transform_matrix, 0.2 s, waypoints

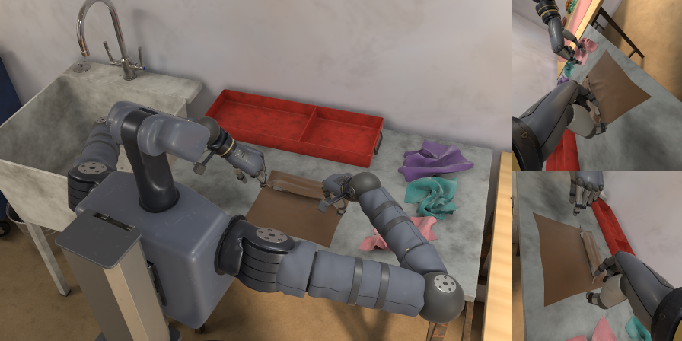R 455 -215 87, 15 4 -99, 57 81 12, 23, tips 15 21 124, 16 74 126, 6 44 74, -10 40 66, -21 40 59. L 438 26 87, 27 3 -96, -10 99 0, 23, tips 14 -20 125, 15 -73 126, 6 -44 74, -10 -40 66, -21 -39 60. Base. Camera -472 -558 1141, 62 39 -68, 48 -87 -6
right matrix: -0.805 0.574 0.152 0.455 0.585 0.810 0.038 -0.215 -0.101 0.120 -0.988 0.087; gripper: 0.023; thumb: 0.015 0.021 0.124; index: 0.016 0.074 0.126; middle: 0.006 0.044 0.074; ring: -0.010 0.040 0.066; little: -0.021 0.040 0.059
left matrix: -0.958 -0.101 0.269 0.438 -0.097 0.995 0.026 0.026 -0.270 -0.002 -0.963 0.087; gripper: 0.023; thumb: 0.014 -0.020 0.125; index: 0.015 -0.073 0.126; middle: 0.006 -0.044 0.074; ring: -0.010 -0.040 0.066; little: -0.021 -0.039 0.060
base: 0.000 0.000 0.000

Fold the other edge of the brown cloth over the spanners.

right matrix: -0.860 0.485 0.157 0.451 0.494 0.869 0.021 -0.216 -0.126 0.096 -0.987 0.087; gripper: 0.024; index: 0.015 0.074 0.126; ring: -0.010 0.040 0.067
left matrix: -0.969 -0.101 0.225 0.433 -0.098 0.995 0.023 0.022 -0.227 0.000 -0.974 0.087; gripper: 0.024; thumb: 0.015 -0.019 0.125; index: 0.015 -0.074 0.126; middle: 0.006 -0.044 0.073
